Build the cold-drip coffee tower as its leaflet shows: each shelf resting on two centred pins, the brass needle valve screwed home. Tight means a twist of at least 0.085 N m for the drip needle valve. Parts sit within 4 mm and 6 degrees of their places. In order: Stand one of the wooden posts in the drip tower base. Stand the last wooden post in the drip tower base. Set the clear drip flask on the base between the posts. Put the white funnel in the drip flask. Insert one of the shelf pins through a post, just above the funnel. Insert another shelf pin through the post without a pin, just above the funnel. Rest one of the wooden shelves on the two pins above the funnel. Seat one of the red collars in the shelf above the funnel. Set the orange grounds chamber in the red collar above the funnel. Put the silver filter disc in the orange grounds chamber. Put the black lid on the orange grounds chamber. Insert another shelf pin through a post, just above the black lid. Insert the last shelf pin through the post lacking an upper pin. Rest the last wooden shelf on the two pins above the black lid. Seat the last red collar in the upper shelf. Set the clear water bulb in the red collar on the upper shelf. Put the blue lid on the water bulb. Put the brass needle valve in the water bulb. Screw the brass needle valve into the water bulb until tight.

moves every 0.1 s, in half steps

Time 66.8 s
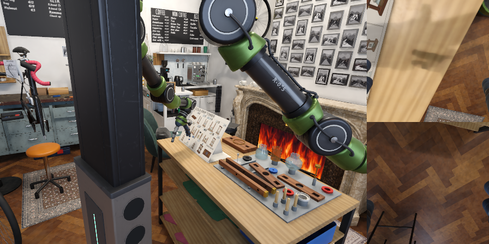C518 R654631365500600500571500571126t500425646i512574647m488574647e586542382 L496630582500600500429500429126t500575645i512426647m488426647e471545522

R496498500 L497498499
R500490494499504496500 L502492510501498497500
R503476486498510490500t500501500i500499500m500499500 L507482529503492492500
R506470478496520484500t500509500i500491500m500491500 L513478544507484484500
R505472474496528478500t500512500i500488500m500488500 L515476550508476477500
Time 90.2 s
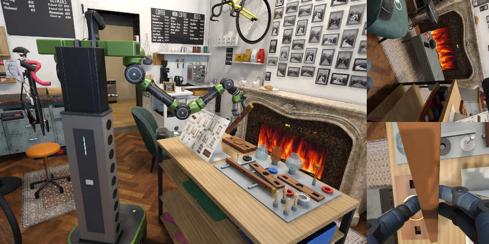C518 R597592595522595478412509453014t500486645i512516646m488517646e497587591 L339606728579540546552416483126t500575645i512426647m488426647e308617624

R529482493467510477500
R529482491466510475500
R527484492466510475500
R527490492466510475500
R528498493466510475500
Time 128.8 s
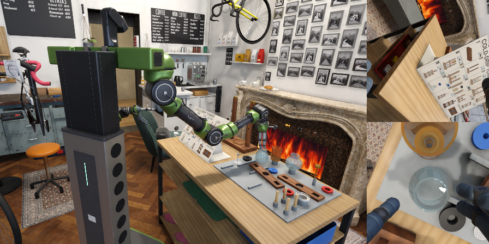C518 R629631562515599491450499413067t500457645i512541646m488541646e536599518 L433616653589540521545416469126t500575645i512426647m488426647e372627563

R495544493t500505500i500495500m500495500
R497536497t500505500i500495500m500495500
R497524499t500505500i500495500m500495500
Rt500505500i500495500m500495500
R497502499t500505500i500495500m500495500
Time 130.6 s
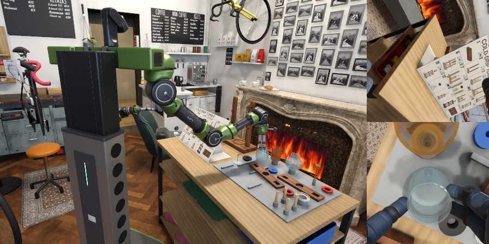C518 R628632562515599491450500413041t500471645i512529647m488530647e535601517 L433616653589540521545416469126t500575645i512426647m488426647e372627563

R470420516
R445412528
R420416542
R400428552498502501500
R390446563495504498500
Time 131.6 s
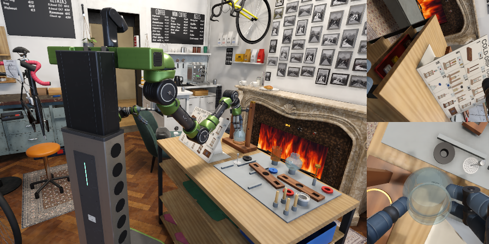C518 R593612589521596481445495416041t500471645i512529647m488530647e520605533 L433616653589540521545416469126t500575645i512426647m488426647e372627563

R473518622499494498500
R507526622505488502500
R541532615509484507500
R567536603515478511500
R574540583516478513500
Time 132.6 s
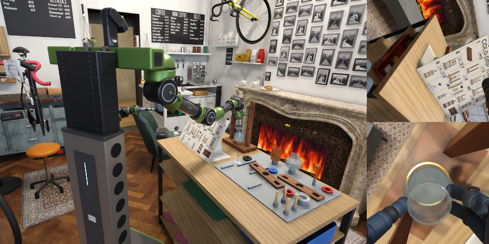C518 R606628622515599493460499408041t500471645i512529647m488530647e530582548 L433616653589540521545416469126t500575645i512426647m488426647e372627563

hold
hold
R499498496
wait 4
R499496496
hold
hold
R497496499
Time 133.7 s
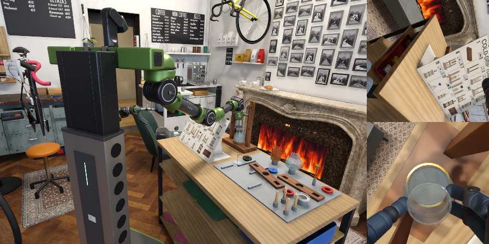C518 R606628621515599493460500408041t500471645i512529647m488530647e530582547 L433616653589540521545416469126t500575645i512426647m488426647e372627563

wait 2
R497500499
R500506500497500499500
R500510500
R498510501
R497512499
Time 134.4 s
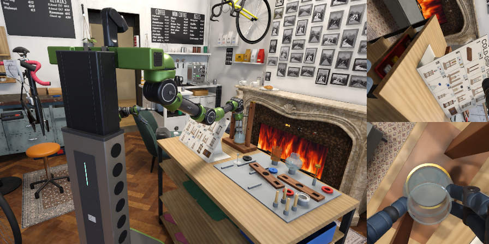C518 R607630622516598492460499408041t500471645i512529647m488530647e530581548 L433616653589540521545416469126t500575645i512426647m488426647e372627563

R497510499
R497508497
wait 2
Rt500507499i500493499m500494499
Rt500501500i500499500m500499500
Rt500499500i500502500m500502500
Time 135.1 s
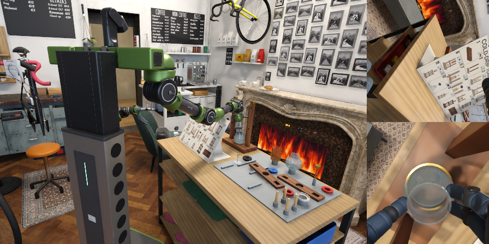C518 R607632622516598492460499408042t500470645i512529647m488530647e530581548 L433616653589540521545416469126t500575645i512426647m488426647e372627563

Rt500498500i500503500m500503500
R499500498t500497500i500504500m500504500
R499496498t500492500i500508500m500508500
R499478498500500500500t500491500m500506500
R496458495t500494500
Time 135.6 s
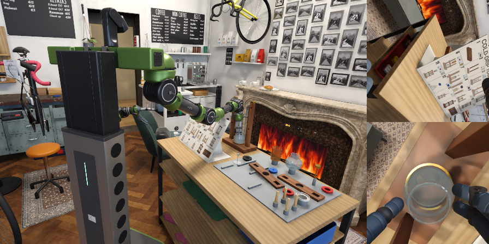C518 R607631622516598492460499408059t500461645i512537647m488538647e530581548 L433616653589540521545416469126t500575645i512426647m488426647e372627563

R476444484
R455444468t500496500i500504500m500504500
R429454446t500493500i500508500m500508500
R418464423t500493500
R423476399
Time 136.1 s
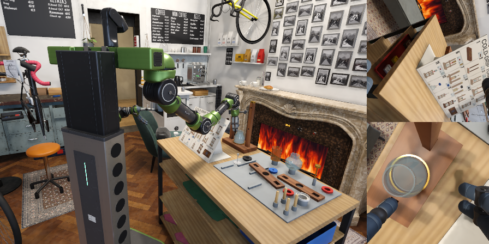C518 R595621612516598493461500408074t500454645i512545647m488545647e524594543 L433616653589540521545416469126t500575645i512426647m488426647e372627563

R444482385
R478488375
R511492371
R538496373
R554496375
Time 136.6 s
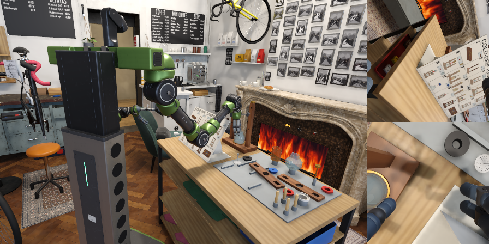C518 R595619586516598493460500408076t500453645i512546647m488546647e520607529 L433616653589540521545416469126t500575645i512426647m488426647e372627563

R562496379
R564496380
R565496382
R563496382
R563496382497504499500
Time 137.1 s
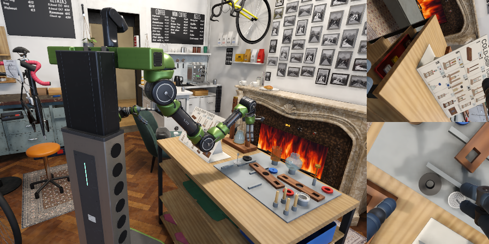C518 R609618560516598492460499408076t500453645i512546647m488546647e526608517 L433616653589540521545416469126t500575645i512426647m488426647e372627563

R560496379497510499500
R558498380497520497500
R555498379497526497500
R553500378497530497500
R549500375499530496500
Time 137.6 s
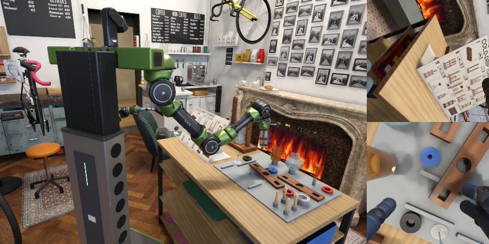C518 R622618534515598488446498416076t500453645i512546647m488546647e532607507 L433616653589540521545416469126t500575645i512426647m488426647e372627563

R547502374499528498500
R545502375501528497500
R540502374501526497500
R538504373501522497500
R533506371501516497500
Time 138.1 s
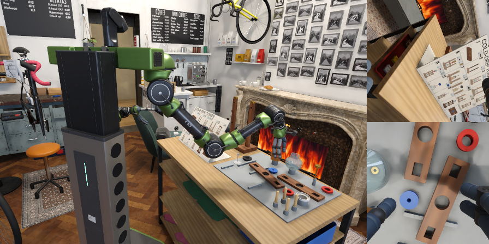C518 R632619507514598486431499428076t500453645i512546647m488546647e536606496 L433616653589540521545416469126t500575645i512426647m488426647e372627563

R530510370
R526514369
R524518370
R520522372
R516528373
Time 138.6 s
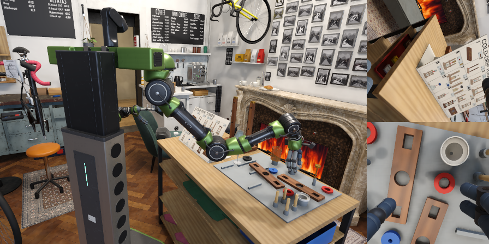C518 R638623481514598486429500430076t500453645i512546647m488546647e538603483 L433616653589540521545416469126t500575645i512426647m488426647e372627563

R511540377
R507550387
R502556418
R499554449
R497538475
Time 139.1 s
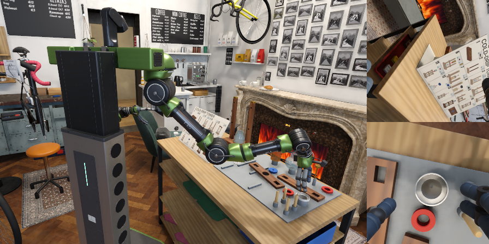C518 R640635460514598486429500430076t500453645i512546647m488546647e538602474 L433616653589540521545416469126t500575645i512426647m488426647e372627563

hold
hold
hold
hold
R497516499
R496534500
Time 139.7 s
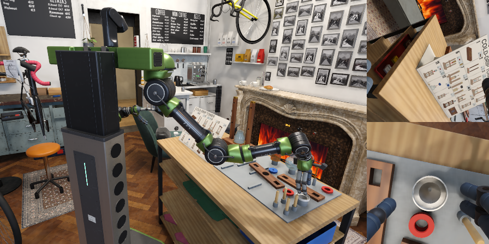C518 R640638459514598486429500430076t500453645i512546647m488546647e537602473 L433616653589540521545416469126t500575645i512426647m488426647e372627563

R496546500497500499500
R496546500t500505500i500496500m500496500
R497542499i500495500m500495500
R497536499t500505500
R497522499t500505500i500495500m500495500
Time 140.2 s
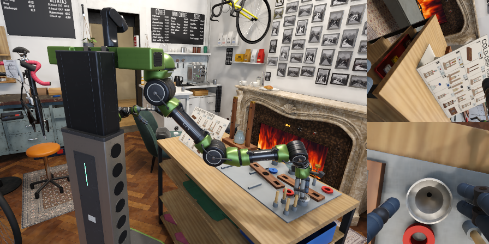C518 R639648459514598485429499430067t500458645i512542647m488542647e536604474 L433616653589540521545416469126t500575645i512426647m488426647e372627563

R497510499t500505500i500495500m500495500
Rt500505500i500495500m500495500
Rt500505500i500495500m500495500
Rt500505500i500495500m500495500
Rt500505500i500495500m500495500
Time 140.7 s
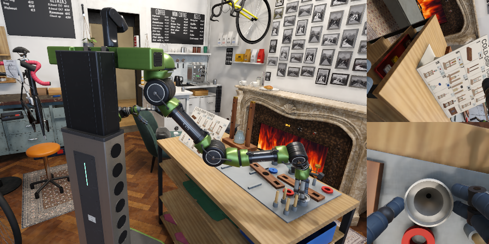C518 R639649459515598485429499430053t500465645i512535647m488535647e535605474 L433616653589540521545416469126t500575645i512426647m488426647e372627563

Rt500501500i500495500m500499500
Rt500499500i500495500
Rt500502500i500499500m500498500
Rt500507499i500497499m500495499
Rt500511498i500494499m500492499
Rt500511498i500493499
Ri500492498m500491498
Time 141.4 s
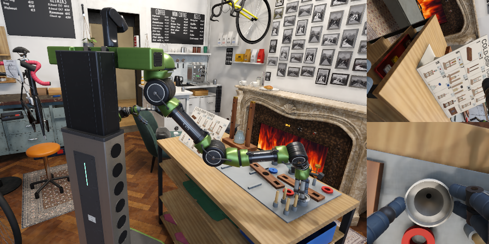C518 R639649459515598485429499430050t500466645i512533647m488535647e535605474 L433616653589540521545416469126t500575645i512426647m488426647e372627563

R497494499
R497476499
R498456501t500510498i500493499m500491499
R497438503
R498428512
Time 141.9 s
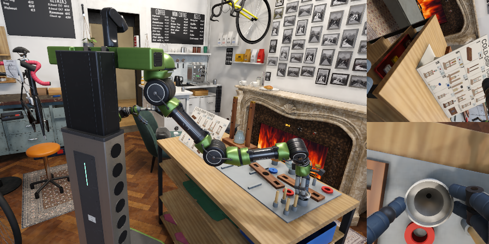C518 R639643459515598485429500429050t500467645i512532646m488534647e536604474 L433616653589540521545416469126t500575645i512426647m488426647e372627563

R496420538
R491418570
R483424599
R474434614
R466446621
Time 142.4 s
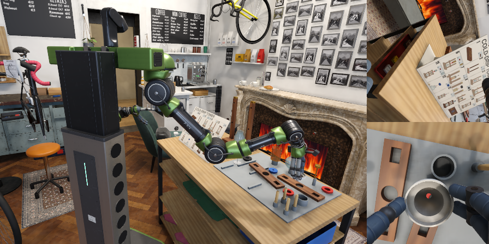C518 R637627475515598485429500429050t500467645i512532646m488535647e537604481 L433616653589540521545416469126t500575645i512426647m488426647e372627563

R461452623
R457460625
R453462626
R449466626
R446470625
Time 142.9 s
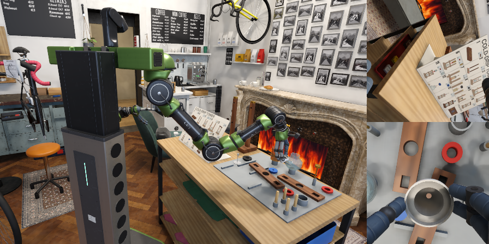C518 R628618502515598484429500429050t500467645i512532646m488535647e533608493 L433616653589540521545416469126t500575645i512426647m488426647e372627563

R444472624
R442474624
R439476623
R439476623
R440478625
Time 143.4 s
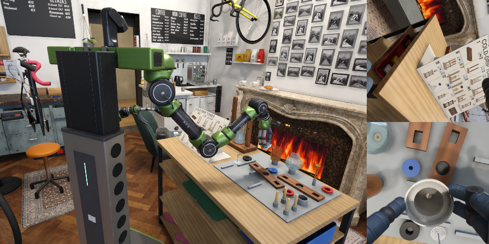C518 R616613529515598484429500429050t500467645i512532646m488535647e529610506 L433616653589540521545416469126t500575645i512426647m488426647e372627563

R442478624
R442480626
R446480625500500500500
R451484621487500501500
R456486612474500500500
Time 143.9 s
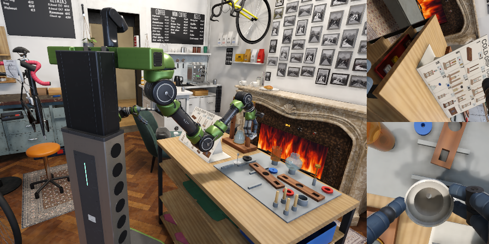C518 R604609556515597482429498430050t500467645i512532646m488535647e525608520 L433616653589540521545416469126t500575645i512426647m488426647e372627563

R464488600462498498500
R470490592457496494500
R475490594456492492500
R474490603458486491500
R479490616467478492500
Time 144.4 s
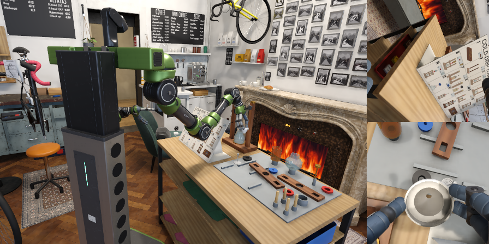C518 R598607578519587455431479430050t500467645i512532646m488535647e522599538 L433616653589540521545416469126t500575645i512426647m488426647e372627563

R486492626478470494500
R496494624495464498500
R505496616510460503500
R516500599521460509500
R522502582527462513500
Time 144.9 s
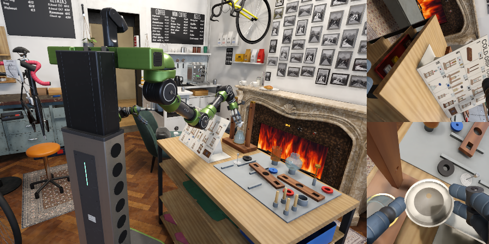C518 R598606604532584457451476416050t500467645i512532646m488535647e521588551 L433616653589540521545416469126t500575645i512426647m488426647e372627563

R526508565530464516500
R528512554533466519500
R529516547534468521500
R531524539534470521500
R530536531529474519500
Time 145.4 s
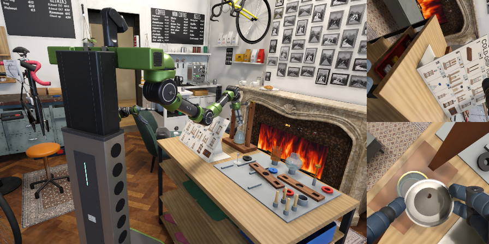C518 R603610618527595484476490403050t500467645i512532646m488535647e528582549 L433616653589540521545416469126t500575645i512426647m488426647e372627563

R526546522524480516500
R516546513
R507538506
hold
R499508496
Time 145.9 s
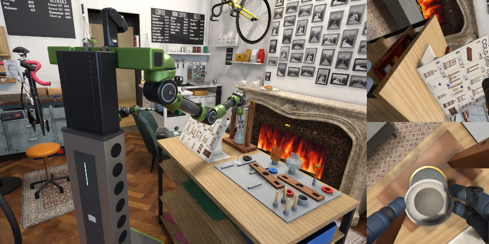C518 R607619622521598495485498401050t500467645i512532646m488535647e532581547 L433616653589540521545416469126t500575645i512426647m488426647e372627563

hold
hold
hold
hold
R500502500501500502500
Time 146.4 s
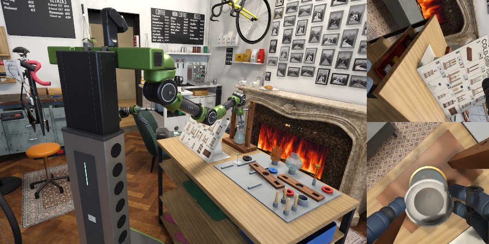C518 R607619621521598496485499401050t500467645i512532646m488535647e531581547 L433616653589540521545416469126t500575645i512426647m488426647e372627563

R500508500
R500512500501500502500
R499514498
R499516498
R497518499
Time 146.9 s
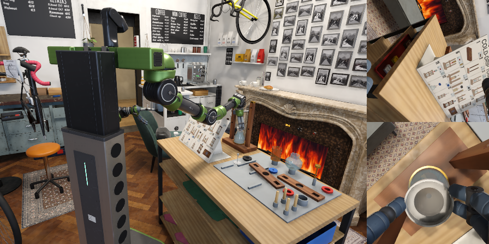C518 R607623622519598496485499401050t500467645i512532646m488535647e532581547 L433616653589540521545416469126t500575645i512426647m488426647e372627563

R497524499
R497528499
R497526497
R497520497
hold
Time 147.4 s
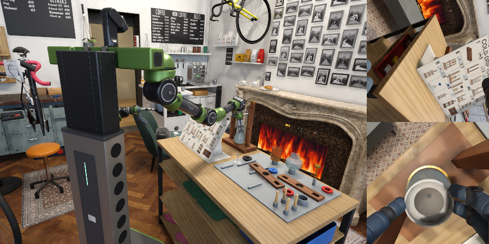C518 R607628622519598496485499401050t500467645i512532646m488535647e531582546 L433616653589540521545416469126t500575645i512426647m488426647e372627563

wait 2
Rt500505499i500496499m500495499
R499500498t500501500i500500501m500500501
Rt500499500i500502500m500502500
Rt500497500i500503500m500503500
Rt500496500i500504500m500504500
R499496498t500491500i500508500m500507500
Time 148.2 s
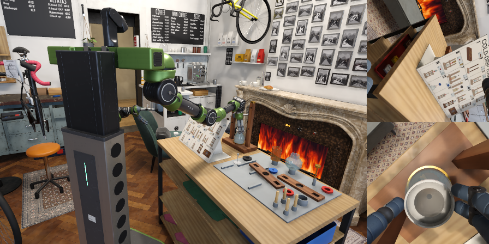C518 R607629622519598496485499401056t500464645i512536647m488538647e531582546 L433616653589540521545416469126t500575645i512426647m488426647e372627563

R497476497i500508500
R494456496
R481436484499498498500
R465428466495496493500t500505501i500495500m500496500
R453424446487494484500t500512501i500488500m500488500
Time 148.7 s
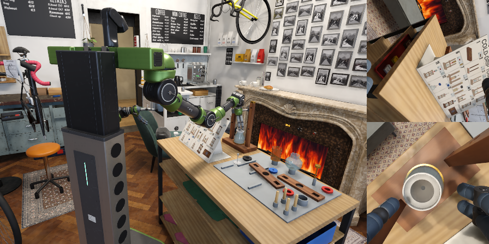C518 R604618618522597495487498401065t500459645i512541647m488542647e530585545 L433616653589540521545416469126t500575645i512426647m488426647e372627563

R446424429480492476500t500512501i500488500
R448430417477490468500t500512500i500488500m500488500
R456436410479488463500t500511500i500488500m500487500
R466444399482486460500t500504499i500497499m500497499
R475450389486486458500t500508498i500495499m500494499
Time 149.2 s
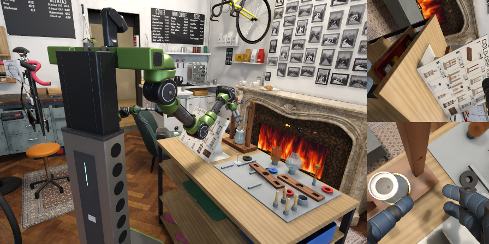C518 R596605602544589486492488401035t500474646i512525647m488526647e520600539 L433616653589540521545416469126t500575645i512426647m488426647e372627563

R484456379492486458500t500502500i500499500m500498500
R494462371498486456500t500505499i500496499m500495499
R504472365504486455500t500500501i500498500m500498500
R513480364508486456500t500502500m500498500
R520488365512486459500t500505498i500496499m500496499
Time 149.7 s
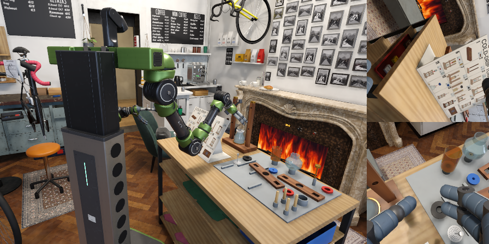C518 R596597572574567494500491400027t500478645i512523646m488522646e509617521 L433616653589540521545416469126t500575645i512426647m488426647e372627563

R524492366513486458500t500499500i500499500m500499500
R528500364516486459500i500500501
R530504365516486459500i500501501
R530508365517484461500
R532512365515482462500
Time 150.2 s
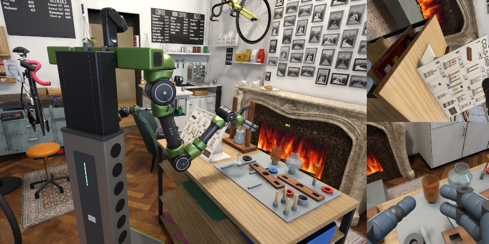C518 R604597544590543511512501401028t500477645i512522647m488521646e495628499 L433616653589540521545416469126t500575645i512426647m488426647e372627563

R532518365511482463500
R533520366506482465500
R533522366502484471500
R531524367500486478500
R529526368
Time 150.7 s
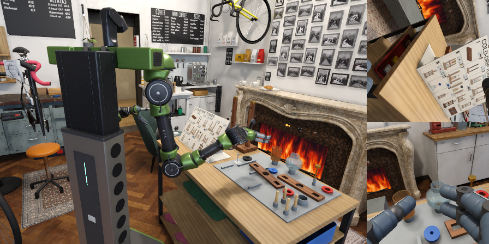C518 R611602515594522524524501403028t500477645i512522647m488521646e487630489 L433616653589540521545416469126t500575645i512426647m488426647e372627563

R526528369500496494500
R524532370
R522536371
R517540370
R514542372
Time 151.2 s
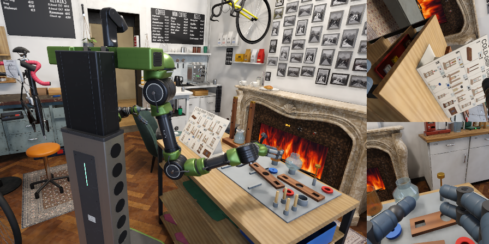C518 R616609487594521525526500403028t500477645i512522647m488521646e491629483 L433616653589540521545416469126t500575645i512426647m488426647e372627563

R508548374
R503554378
R497566385
R494572397
R492572426
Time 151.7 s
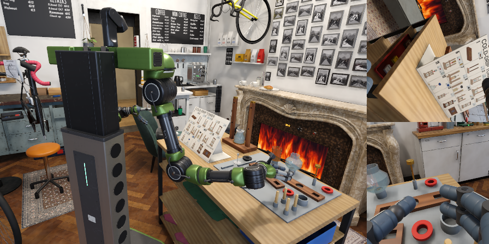C518 R617623463595521525526500403028t500477645i512522647m488521646e496627475 L433616653589540521545416469126t500575645i512426647m488426647e372627563

R494564453
R496542478
R496520491
hold
hold
hold
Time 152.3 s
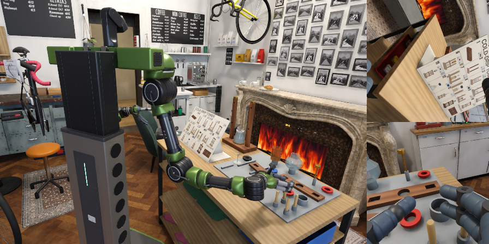C518 R617630458595521525526500403028t500477645i512522647m488521646e496626473 L433616653589540521545416469126t500575645i512426647m488426647e372627563

R496518500
R494536500
R494550500
R496548500
R497546499
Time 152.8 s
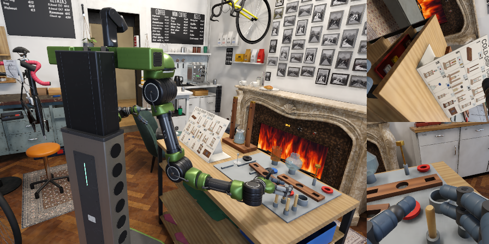C518 R616637459595521525525500403028t500477645i512522647m488521646e495627474 L433616653589540521545416469126t500575645i512426647m488426647e372627563

R497540499
R497526499
hold
hold
Rt500504500i500496500m500497500
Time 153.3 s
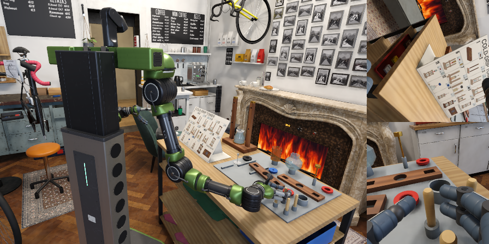C518 R616643459595521525525500403028t500477645i512522647m488521646e495627474 L433616653589540521545416469126t500575645i512426647m488426647e372627563

Ri500495500m500496500
Rt500504500
Rt500504500i500495500m500496500
Rt500504500i500495500m500496500
Rt500504500i500495500m500496500
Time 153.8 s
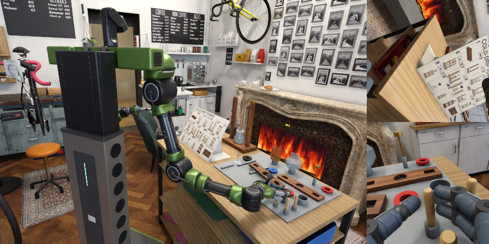C518 R616643459595521525525500403015t500483645i512515647m488516646e495627474 L433616653589540521545416469126t500575645i512426647m488426647e372627563

Rt500504500i500495500m500496500
Rt500504500i500495500m500496500
Rt500504500i500495500m500496500
Rt500499500i500499500m500496500
Rt500503499i500498499m500499500
